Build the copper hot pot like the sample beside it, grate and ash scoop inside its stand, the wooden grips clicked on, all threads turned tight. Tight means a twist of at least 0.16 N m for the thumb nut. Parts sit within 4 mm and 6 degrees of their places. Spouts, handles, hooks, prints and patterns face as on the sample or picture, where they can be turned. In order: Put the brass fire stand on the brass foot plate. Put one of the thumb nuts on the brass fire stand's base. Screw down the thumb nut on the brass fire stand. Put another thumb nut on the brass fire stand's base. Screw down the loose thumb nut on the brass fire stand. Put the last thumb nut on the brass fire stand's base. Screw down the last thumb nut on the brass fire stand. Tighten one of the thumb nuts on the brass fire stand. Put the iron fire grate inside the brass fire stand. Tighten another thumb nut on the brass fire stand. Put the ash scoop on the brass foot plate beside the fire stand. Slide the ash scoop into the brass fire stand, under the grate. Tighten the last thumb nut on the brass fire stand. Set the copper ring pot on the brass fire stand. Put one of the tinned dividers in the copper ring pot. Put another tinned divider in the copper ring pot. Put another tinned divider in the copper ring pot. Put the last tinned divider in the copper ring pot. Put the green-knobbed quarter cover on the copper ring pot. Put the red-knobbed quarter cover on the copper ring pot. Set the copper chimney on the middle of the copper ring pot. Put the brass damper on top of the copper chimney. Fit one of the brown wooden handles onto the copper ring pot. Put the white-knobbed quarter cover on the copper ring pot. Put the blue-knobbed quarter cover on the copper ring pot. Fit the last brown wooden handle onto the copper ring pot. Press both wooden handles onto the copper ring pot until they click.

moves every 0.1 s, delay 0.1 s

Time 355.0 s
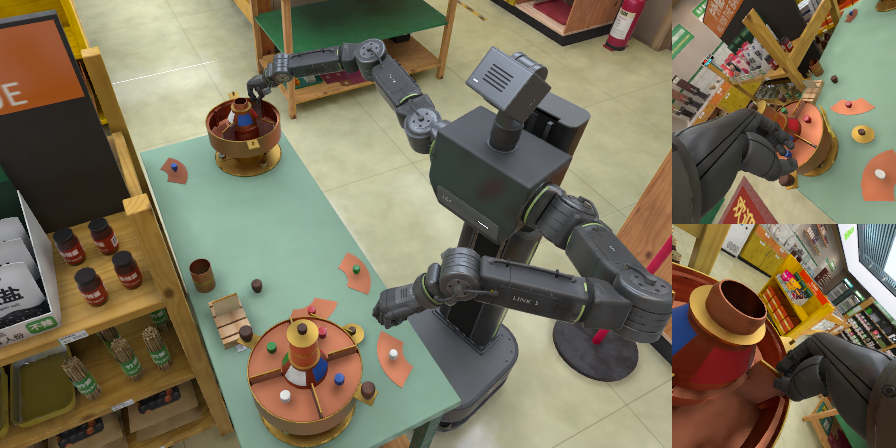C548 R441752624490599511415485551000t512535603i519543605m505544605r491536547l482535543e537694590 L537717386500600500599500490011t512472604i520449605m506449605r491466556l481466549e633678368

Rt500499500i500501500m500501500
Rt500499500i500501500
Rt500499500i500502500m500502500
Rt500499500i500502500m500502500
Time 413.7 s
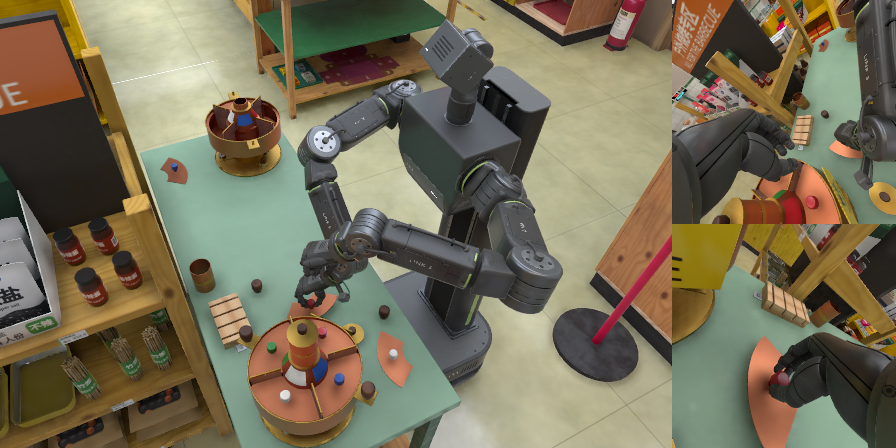C548 R492784442500600499400500508014t513525604i520551605m505553605r491535548l482535543e497704504 L501717415500600500594500465011t512472604i520449605m506449605r491466556l481466549e593682386

R485470564500486500500t500510497e474451553
R484471567501486500500e477454560
R484472568501486500500e480461566
R484474568501486500500e484467571
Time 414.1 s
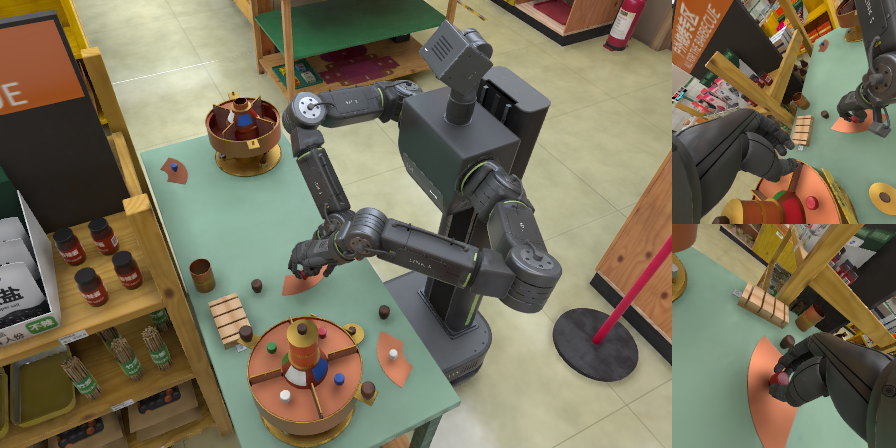C548 R487774463499600499400499491014t513526604i520551605m505553605r491536547l482535543e486686527 L501717415500600500594500465011t512472604i520449605m506449605r491466556l481466549e593682386

R484474568501486500500e488472578
R484475569501485500500e493479586
R484475569501485499500e499487594
R484476569501485499500e505501604
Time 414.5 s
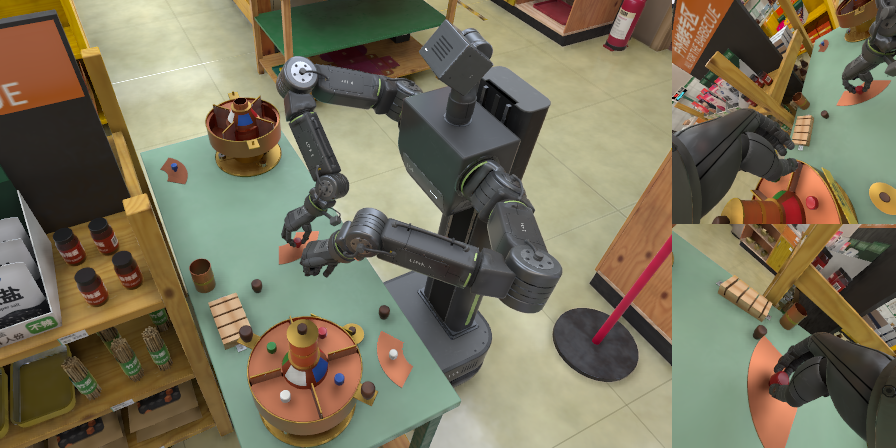C548 R482766482499600499403499478014t513526604i520551605m505553605r491536547l482535543e484679546 L501717415500600500594500465011t512472604i520449605m506449605r491466556l481466549e593682386

R484476568501485499500e514517612
R484477568500485500500e526532616
R484477568500485500500e540542614
R485477569500486501500e553548605
